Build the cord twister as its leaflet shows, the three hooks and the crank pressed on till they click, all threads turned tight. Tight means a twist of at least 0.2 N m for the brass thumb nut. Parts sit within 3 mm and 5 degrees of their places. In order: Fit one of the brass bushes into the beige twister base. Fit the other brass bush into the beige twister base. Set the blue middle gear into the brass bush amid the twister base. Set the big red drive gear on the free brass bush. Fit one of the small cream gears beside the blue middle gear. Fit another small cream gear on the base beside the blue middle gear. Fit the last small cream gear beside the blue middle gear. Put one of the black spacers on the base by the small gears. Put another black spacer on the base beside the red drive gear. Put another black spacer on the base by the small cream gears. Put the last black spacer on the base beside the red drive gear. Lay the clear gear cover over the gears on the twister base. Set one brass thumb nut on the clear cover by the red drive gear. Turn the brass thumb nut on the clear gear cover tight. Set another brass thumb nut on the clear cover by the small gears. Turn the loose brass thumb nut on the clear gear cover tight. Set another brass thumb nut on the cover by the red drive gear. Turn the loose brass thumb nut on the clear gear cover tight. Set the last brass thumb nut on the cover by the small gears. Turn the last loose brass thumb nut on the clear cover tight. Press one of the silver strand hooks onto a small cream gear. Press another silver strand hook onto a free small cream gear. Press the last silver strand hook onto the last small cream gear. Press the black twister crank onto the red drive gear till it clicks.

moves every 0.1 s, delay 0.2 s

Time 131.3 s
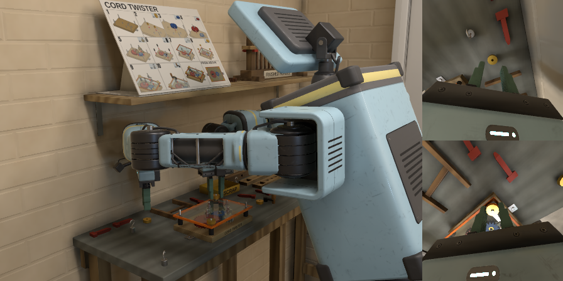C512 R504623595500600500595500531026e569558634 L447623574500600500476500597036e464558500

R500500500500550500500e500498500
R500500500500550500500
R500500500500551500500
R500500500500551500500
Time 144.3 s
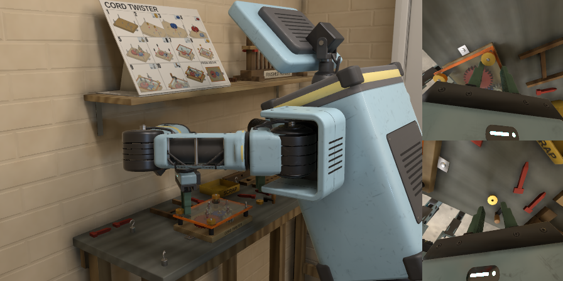C512 R543623614500600500490500599036e609557652 L479623563500600500476500597036e461557490

L481500503
L489500510
L494500518
L499499520
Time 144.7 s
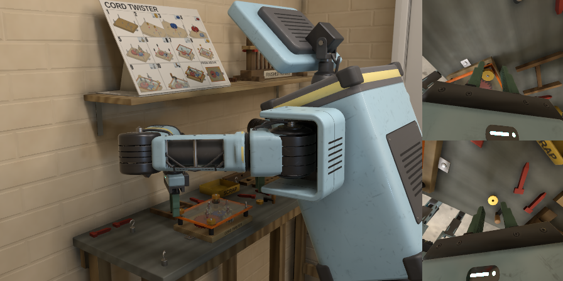C512 R543623614500600500490500599036e609557652 L470623560500600499475501597037e460557486

L504499515
L513499511
L525499509e503497511
L529500505
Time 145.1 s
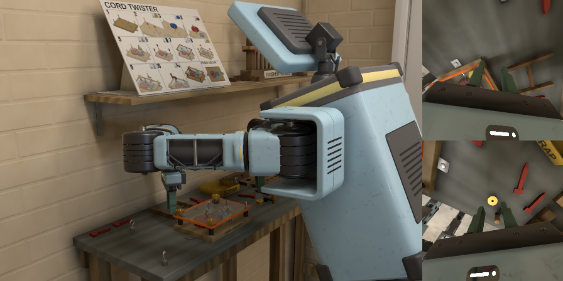C512 R543623614500600500490500599036e609557652 L468623567499600499476501597036e462557491

L520500498
L512499490
L507500483
L502500482
